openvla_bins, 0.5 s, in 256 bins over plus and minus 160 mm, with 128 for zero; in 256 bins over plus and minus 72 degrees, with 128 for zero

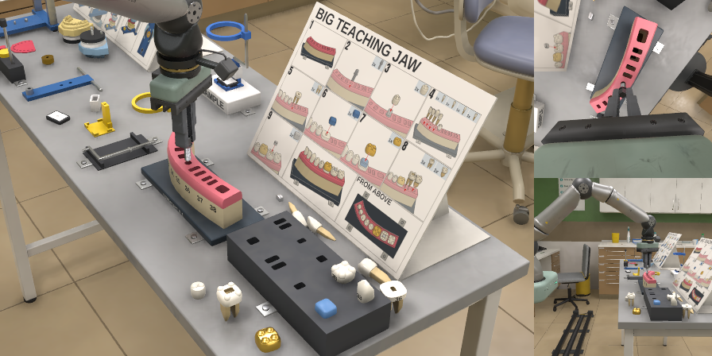R -133 -67 1328, 0 83 56, -44 50 -74, 11. Camera 809, 0 -83 -56

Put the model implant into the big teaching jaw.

128 145 140 128 128 129 0
